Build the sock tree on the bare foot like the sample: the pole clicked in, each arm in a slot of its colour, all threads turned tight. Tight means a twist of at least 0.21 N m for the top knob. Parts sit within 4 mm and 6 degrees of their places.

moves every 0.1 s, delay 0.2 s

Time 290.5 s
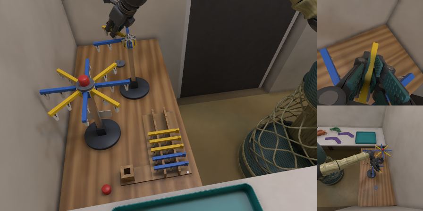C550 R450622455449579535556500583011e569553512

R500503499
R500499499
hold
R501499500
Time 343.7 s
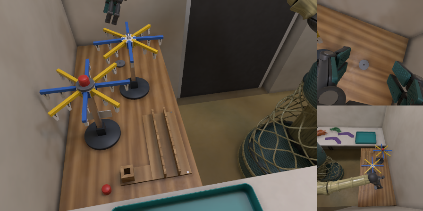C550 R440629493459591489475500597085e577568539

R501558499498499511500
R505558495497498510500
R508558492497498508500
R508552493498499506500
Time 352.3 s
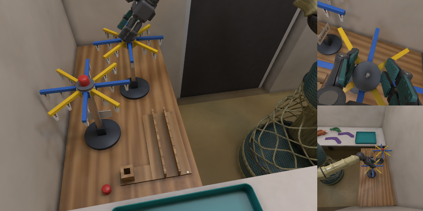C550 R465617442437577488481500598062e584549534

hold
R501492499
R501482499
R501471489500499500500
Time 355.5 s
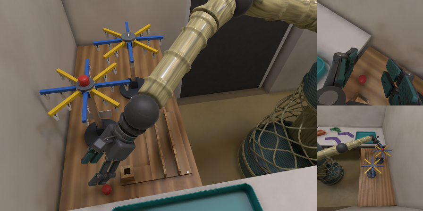C550 R454652315441573467451499587061e558578429

R499546502
R500534501500499500500
R500521500
R500510500
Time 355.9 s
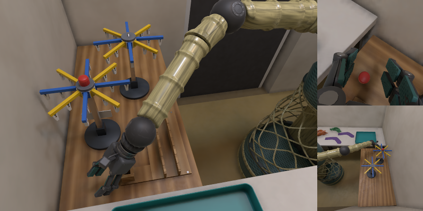C550 R453675315442573465449500586061e555592426

hold
R501500500
hold
R501500500500500500493
R501503500
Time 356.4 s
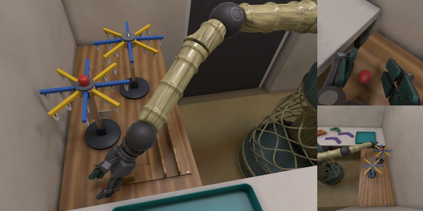C550 R453679315442573465448500586061e555595426

R501507501500500500488
R501514501
R501518501
R501518500
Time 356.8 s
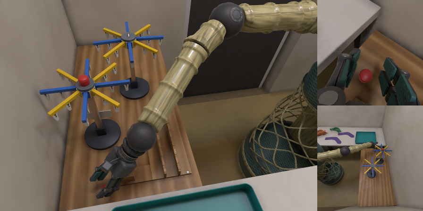C550 R453681315442573465448500586048e555596426

R500514500
R501509500
hold
hold
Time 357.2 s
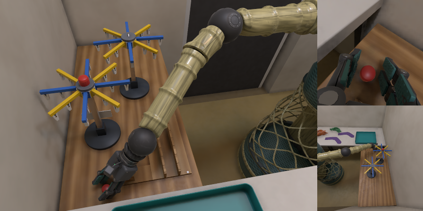C550 R453688315442573465448500586049e555600425

R500499500500500500473
hold
hold
hold
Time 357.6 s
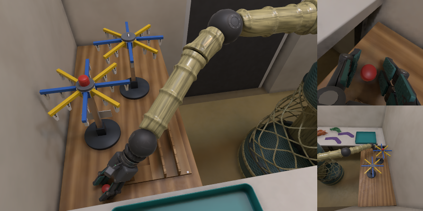C550 R454689315442573465448500586048e555601424

hold
hold
R500487500
R502472500e501479502
R506456498
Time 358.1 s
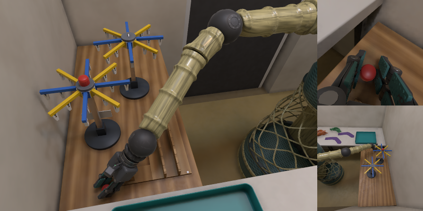C550 R454689315442573465448500586030e555601424

R512447496500500499500
R517444496
R521443499
R523443504
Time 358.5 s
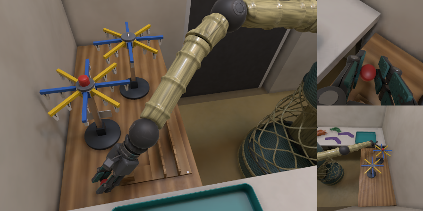C550 R456672314442573465448500586030e556588427

R524443508501500499500
R524446515
R523448523
R521452531500500498500
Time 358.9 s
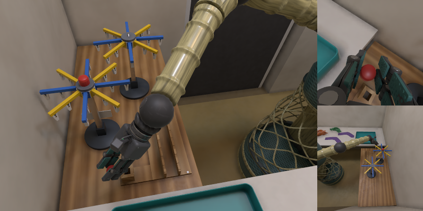C550 R465651315442574465448500586030e559569435

R518455537
R514460543e511468545
R511464548501500499500
R508468552
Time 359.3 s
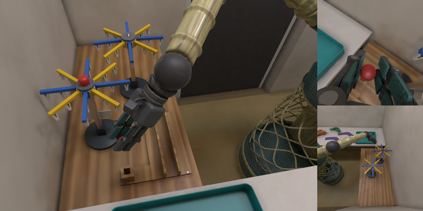C550 R475626329443574465448500586030e563552452

R505473555
R502478557
R501480558
R499483559
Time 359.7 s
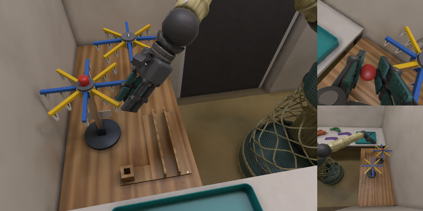C550 R479612351443575466448500586030e569541474

R497486560
R495489561500500500500
R493491561
R492494561500500500500
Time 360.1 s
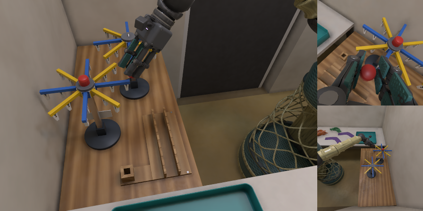C550 R478604377443575466448500586030e573540498

R492495560
R491498560500500500500
R490499559500500501500
R489503559
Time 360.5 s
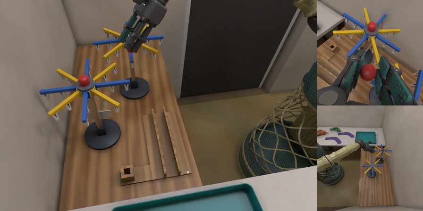C550 R475601400443574465448500585030e579545521

R489506558
R490510550
R492513539
R495514523
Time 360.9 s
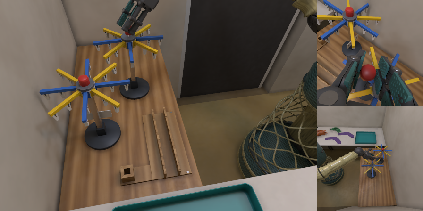C550 R470601427442574465448499585030e585554539

R498512509
R500507501
hold
hold
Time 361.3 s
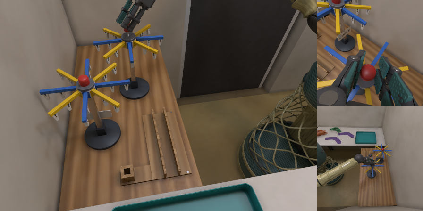C550 R467607442442574465448499585030e587561547

R500499500
R500501500
R499502500
R500503500
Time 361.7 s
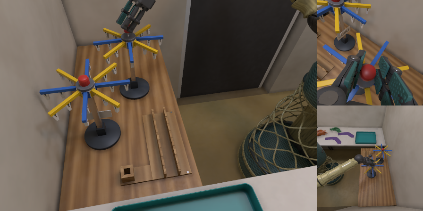C550 R467608442442574466448499586030e587561547

R500504500
R501505499
R501505499499500500500
R501505499
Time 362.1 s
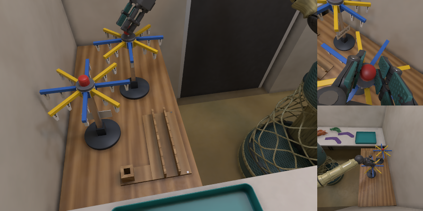C550 R466610443442574466448499586030e586561547

R500505500
R500505499
hold
R500503500
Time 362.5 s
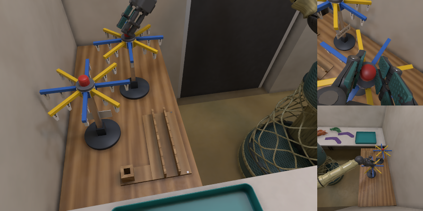C550 R467612442442573465448500585030e586562547

hold
hold
R500500499
hold
hold
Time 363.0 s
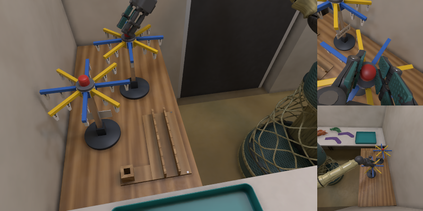C550 R467612442442573465448500586030e586562547

hold
R500500500500500500516
hold
hold
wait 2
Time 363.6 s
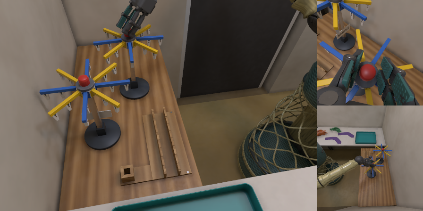C550 R467612443442573465448500586046e586562547

R501492499
R501482499
R501482499502493499500e498505501
R501490498503481496500e492517502
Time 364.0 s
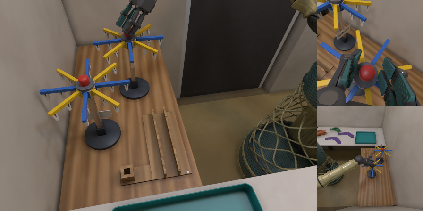C550 R467610442442573465448500586046e586562547

R500498499504473494500
R500500500506469494500
R502499499507467495500
R503498497508465496500
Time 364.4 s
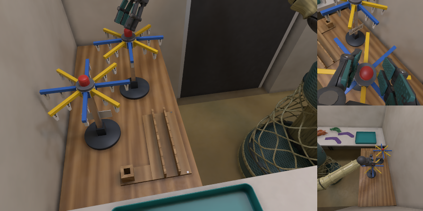C550 R467607442459579454425499566046e584567547

R503498498509463497503
R502499499510463498500
R501500499510463499504
R501499499510463500500
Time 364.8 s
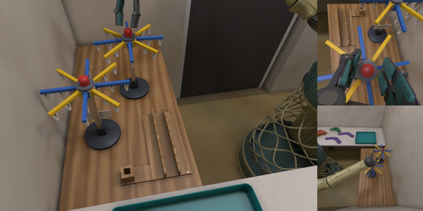C550 R468606442486586451403499525046e575570538

R502499499511464502500
R501499500510464504500
R501499500510463505500
R501500500510463506500
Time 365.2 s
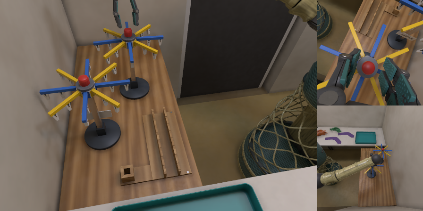C550 R468606442511592463405499470050e566569522

R500499500509463507500
R500498501507464508500
R500499500506464509500
R500499500505463510500
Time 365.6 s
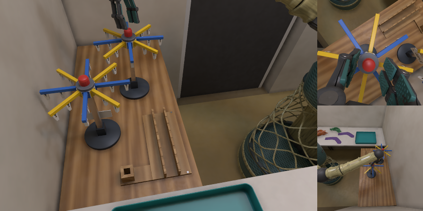C550 R468606443517598487442499419050e562568511

R500499499503464510500
R500498500502467509500
R500499500501470508500
R500502499500480505500
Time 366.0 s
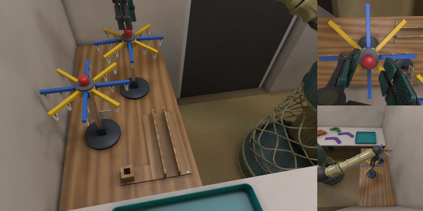C550 R468606442506600499493500400050e563566510

R500505499500490502500
R500503499500496501500
hold
R501499500
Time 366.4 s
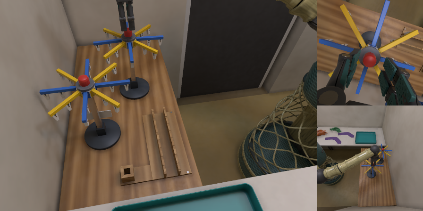C550 R468607443500600501519501402050e564567513

hold
R500501500500500500495
R500507500499501500500
R499513500499501500494
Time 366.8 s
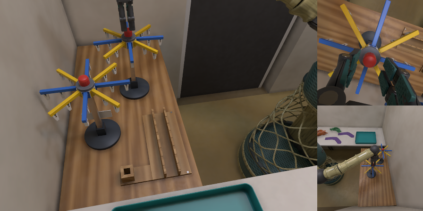C550 R468607443500600501520501402050e564567514

R499515500
R500514499
R501508499
hold
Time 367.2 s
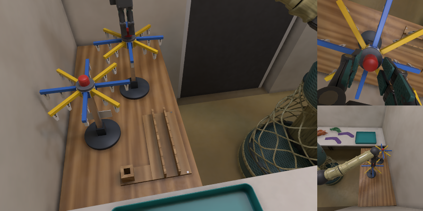C550 R467613443500600500519500402044e563569515

hold
R500499499500500500480
hold
hold
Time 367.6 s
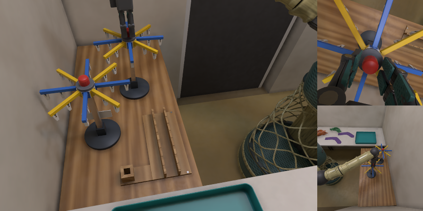C550 R467614443500600500519500402044e563570516

hold
hold
R501500499500500500494
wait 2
R501500499500522500500e503489497
R501500499500544499500
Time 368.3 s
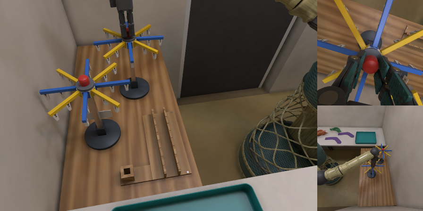C550 R467614443500600500519500402029e563570515

R501500499500551500500
R500500499500552500500
R500500499500552500500
R501500499500552499500
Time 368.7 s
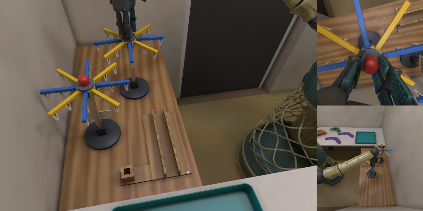C550 R467614443500600499458499409029e564566514

R501500499500552499500
R500500499501552499500
R500500499501552499500
R500499498501553500500
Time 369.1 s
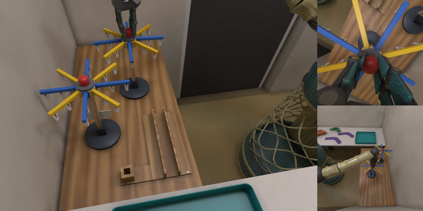C550 R467614443500600499406499467029e566562514

R500499499500545500500
R500499499500530500500
R500499499500520500500
R500499499500517500500
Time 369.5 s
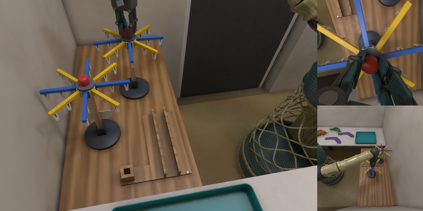C550 R467614443500600500407500536029e567559512

R499499498500517500500
R499499498500517500500
R500499499500520500500
R500499499500532500500
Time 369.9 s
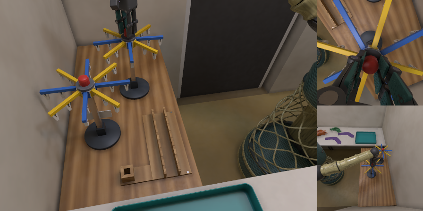C550 R467614443500600500418500557029e567557511

R499499499500545500500
R499499499500551500500
R499499499500552500500e504487492
R499499499500552500500
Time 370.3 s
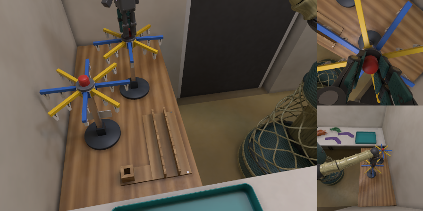C550 R467614443500600500455500589029e568554510

R499499499500552500500
R499499499500552500500
R499499499500552500500
R499499499500553500500
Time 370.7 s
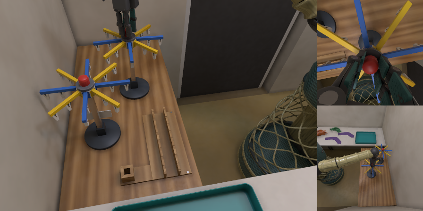C550 R467614443500600500541500591029e570549506

R499499500500554500500
R499499500501555500500
R499499500501555499500e506484482
R500499499500555499500
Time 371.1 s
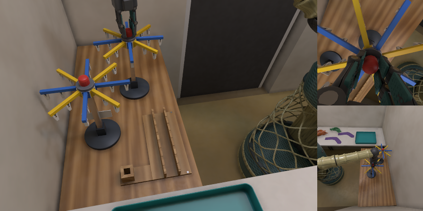C550 R467614443500600499595501533029e572544503

R500499500501554499513
R500499500501537499500
hold
R500499500500486500500
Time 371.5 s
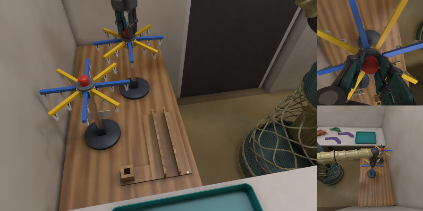C550 R467614443500600500589500455040e574537496

R500500500500462500500
R500500500500450500500
R500500499499446500500
R501500499499445500500
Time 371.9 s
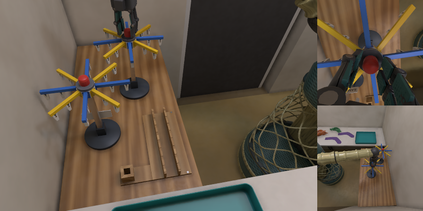C550 R467614443500600500597500475042e574539497

R501500500500445501500
R501499500500446501500
R501500500500448500500
R501500499500448500500
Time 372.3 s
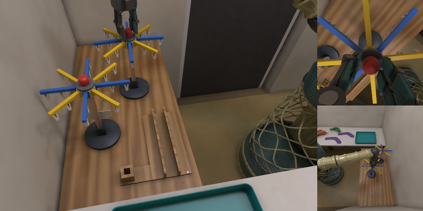C550 R467614443500600500577500563042e571545503

R500500499499448500500
R500500500499448500500
R501499500500448501500e498508506
R501500499500448501500
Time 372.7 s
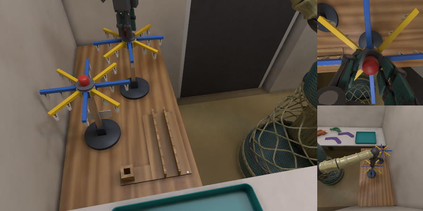C550 R467614443500600499508500600042e569551507

R501499499500448500500
R500499499500448500500
R500500500500448500500
R501500500500448500500
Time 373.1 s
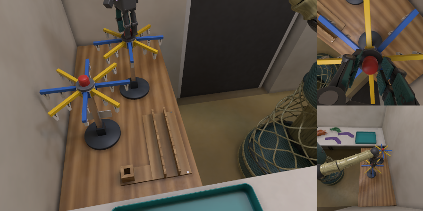C550 R467614443500600500434500576042e568555510

R501499499499448500500
R501500499499449500500
R500500500500449500500
R500499500500448501500
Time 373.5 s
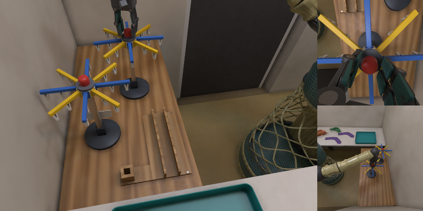C550 R467614443500600499400500506042e566560512

R501500499500448501500
R501500499500448500500
R500499499500448500500
R500500499500448500500
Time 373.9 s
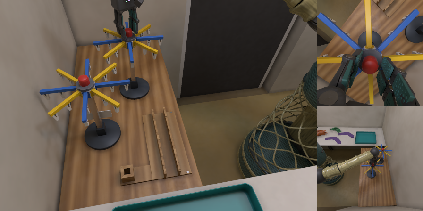C550 R467614443500600500426500433042e565564514

R501500500500449500500
R501499499500450500500
R501500499500463500500
R501500499500484500500
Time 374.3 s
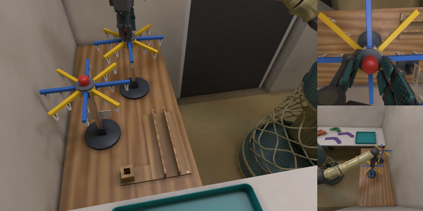C550 R467614443500600500486500401042e564567515

hold
hold
R500499499500500500483
hold
